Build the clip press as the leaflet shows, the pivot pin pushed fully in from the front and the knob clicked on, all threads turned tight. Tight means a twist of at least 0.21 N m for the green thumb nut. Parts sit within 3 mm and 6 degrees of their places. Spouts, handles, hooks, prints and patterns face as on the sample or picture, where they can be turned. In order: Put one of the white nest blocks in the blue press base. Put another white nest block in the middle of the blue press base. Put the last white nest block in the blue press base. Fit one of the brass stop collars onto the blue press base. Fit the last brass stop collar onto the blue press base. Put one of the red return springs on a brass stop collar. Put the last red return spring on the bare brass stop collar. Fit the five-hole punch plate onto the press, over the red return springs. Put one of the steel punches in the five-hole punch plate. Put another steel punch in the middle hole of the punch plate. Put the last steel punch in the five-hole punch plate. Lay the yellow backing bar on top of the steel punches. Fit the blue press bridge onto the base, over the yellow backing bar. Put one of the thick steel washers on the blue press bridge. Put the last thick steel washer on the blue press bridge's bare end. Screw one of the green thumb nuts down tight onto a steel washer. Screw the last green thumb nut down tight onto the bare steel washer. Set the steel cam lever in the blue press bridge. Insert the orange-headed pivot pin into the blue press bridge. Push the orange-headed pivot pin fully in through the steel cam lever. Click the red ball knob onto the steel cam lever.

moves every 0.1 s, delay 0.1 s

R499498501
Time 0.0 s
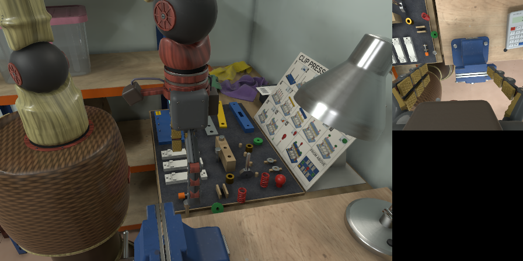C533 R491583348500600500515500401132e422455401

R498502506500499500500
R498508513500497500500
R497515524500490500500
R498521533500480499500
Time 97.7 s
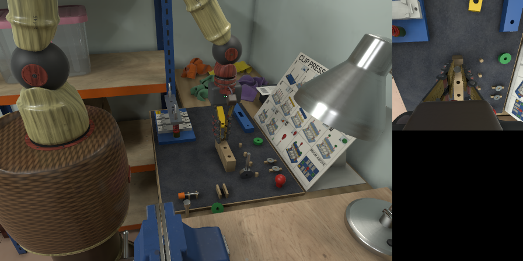C533 R516625442500600500598500519016e454471430

R499487499
R499475499
R497462500
R493457503
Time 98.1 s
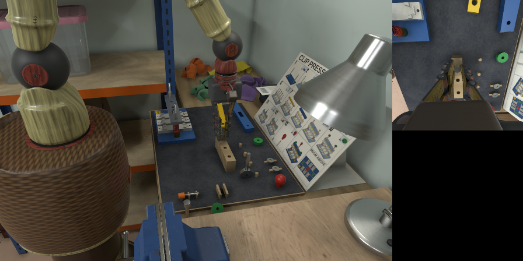C533 R516621442501600500598500519015e451469429

R483459513
R472468523
R463479531
R459485535
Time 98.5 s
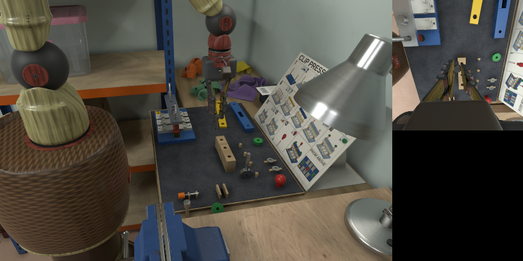C533 R510606447501600499598499519015e437461429

R457489537
R458489537
R457489537
R458489536
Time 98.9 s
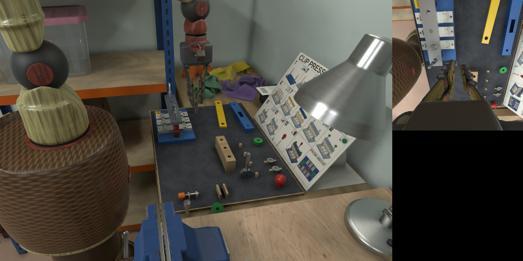C533 R493601462501600499598499519015e424457431

R459492534
R464496530
R476504521
R488509511
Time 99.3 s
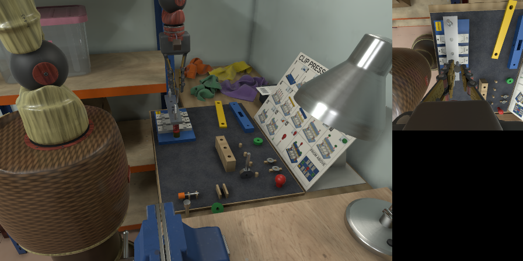C533 R476598477501600499598499519015e415455432

R496509503
R498503500
hold
hold
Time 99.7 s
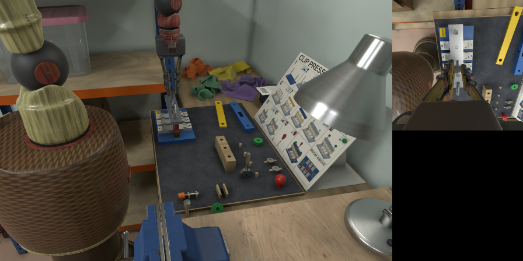C533 R474601479500600500598500519015e417456433

hold
hold
R500501499
R500503499
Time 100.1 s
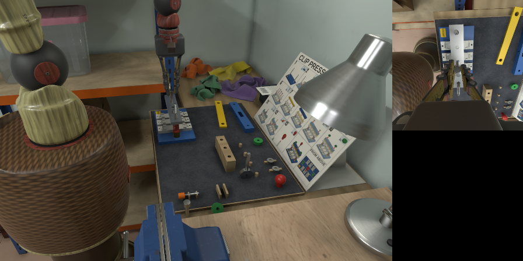C533 R474601479500600500598500519015e417456433

R499504498
R499503499
R499504499
R499504499
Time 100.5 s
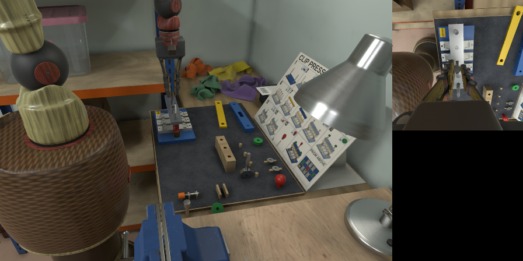C533 R474603479500600500598500519015e418457434

R499504498
R499504499
R499504499
R499504499
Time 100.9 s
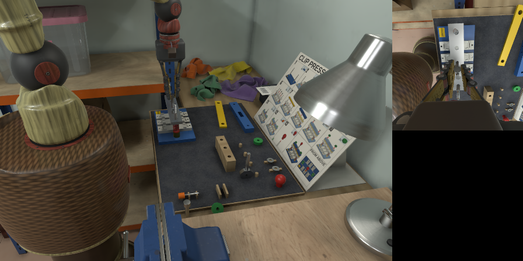C533 R474605479500600500598500519015e419457435

hold
hold
hold
hold
hold
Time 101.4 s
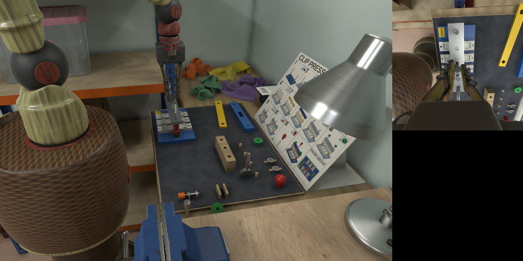C533 R474606479500600500598500519015e420458436

R499509499
R499518499500500500512
R499521499
R500515499
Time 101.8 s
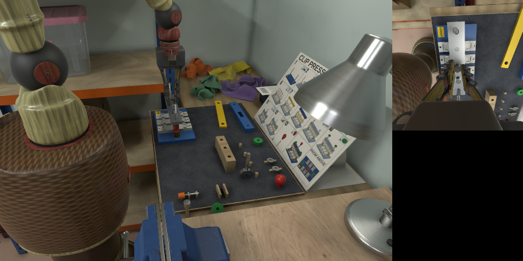C533 R474611479500600499598500519016e422459438

R499507499
hold
hold
hold
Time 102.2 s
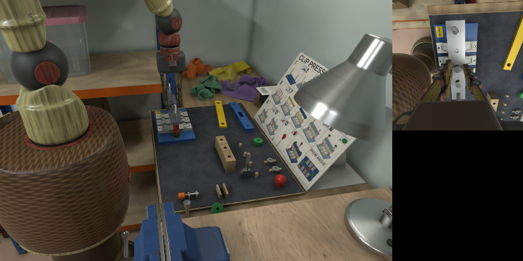C533 R474615479500600500598500519027e425461440

hold
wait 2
R501495488
R504491476501501500503
R506487460501502500500
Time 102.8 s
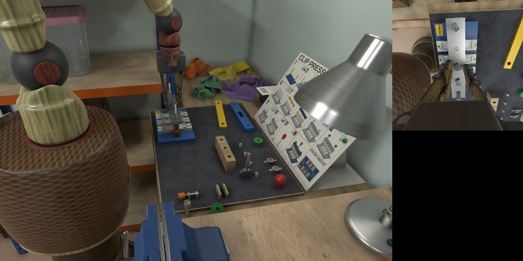C533 R475613475500600500598500519028e424460437

R507487450500504500500
R508491443499509499500
R508497441499514500500
R507502441499517500500
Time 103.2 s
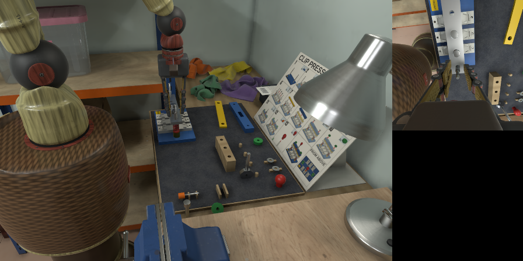C533 R478610454500600501600500507031e420457428

R507504441499518500500
R506506440498519500500
R506507440498519500500
R507508441498519500500
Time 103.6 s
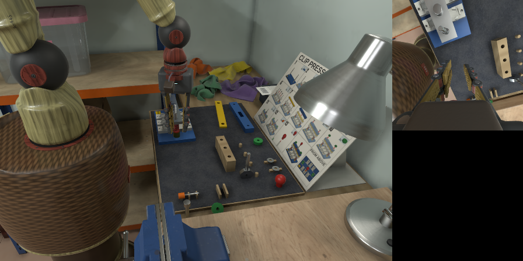C533 R482613430500600501598501482031e421458421

R507509441499518500500
R507510441499518499500
R506510440498519499500
R506509440498519500500
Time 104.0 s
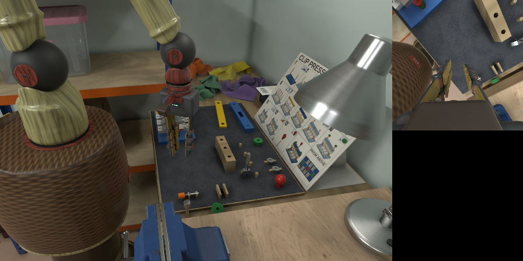C533 R484616409500600502592501460031e426459416

R507508441498518500500
R507509443498517500500
R506509446498515500500
R504507456498510500500
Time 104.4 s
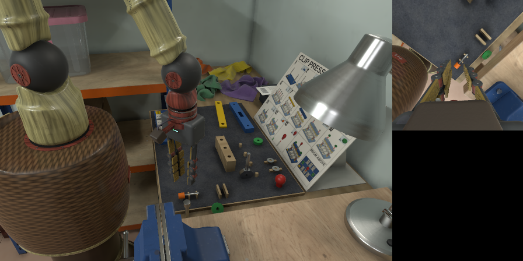C533 R488621383500600501578501437031e434464404

R503504469499505500500
R501501484
hold
hold
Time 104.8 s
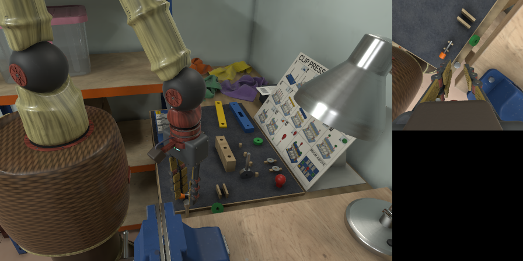C533 R489622375500600501575501434031e437465399

hold
R500499501499500500500
hold
R499503501
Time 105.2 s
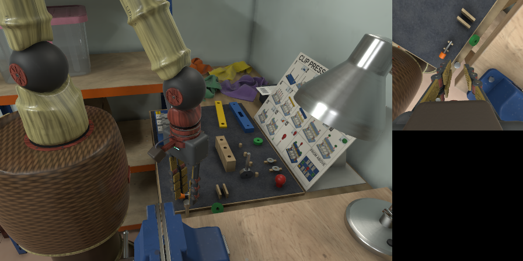C533 R489622375500600500575500434031e437465400

R499510501
R499514501500500500477
R499513501
R499508500
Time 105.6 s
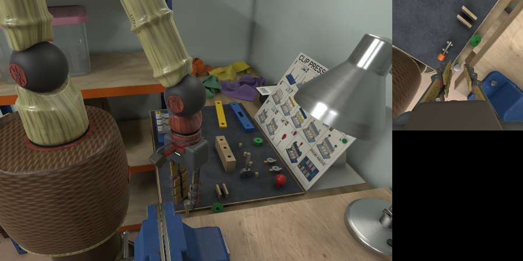C533 R489628375500600500575500434030e441468398

R499503500
hold
hold
hold
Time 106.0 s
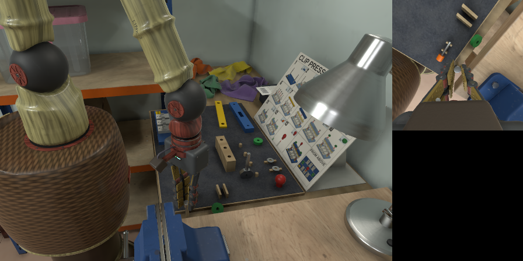C533 R489629375500600500575500434016e441469398

hold
hold
hold
hold
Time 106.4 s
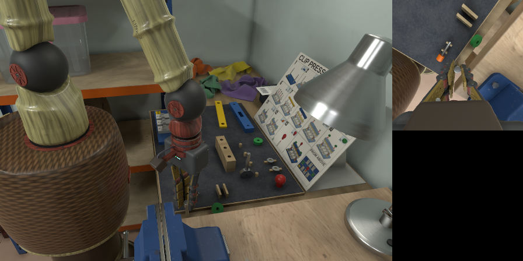C533 R489629375500600500575500434015e441469398

R498498502
hold
hold
hold
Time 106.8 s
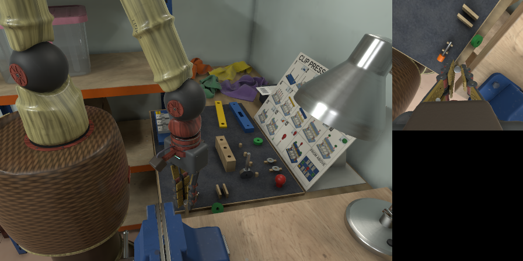C533 R489629375500600500575500434015e441468398

R499488501
R499476501
R498460505500499500500
R497452511500497500500
